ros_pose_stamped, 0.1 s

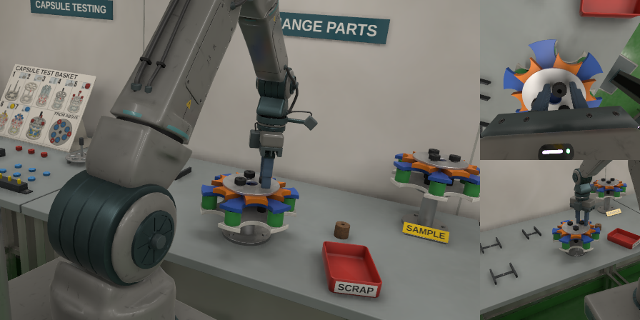R 566 59 150, 0 0 -100, -84 -54 0, 36. Base. Camera -242 -330 476, 83 47 -30, 52 -85 8
pose: {position: {x: 0.5656, y: 0.0590, z: 0.1503}, orientation: {x: -0.879, y: 0.477, z: 0.002, w: 0.001}}
gripper: {position: 0.0361}
base: {forward: 0.0000, left: 0.0000, turn_left: 0.000}

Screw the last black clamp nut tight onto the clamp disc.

pose: {position: {x: 0.5654, y: 0.0592, z: 0.1506}, orientation: {x: -0.973, y: 0.229, z: 0.001, w: 0.002}}
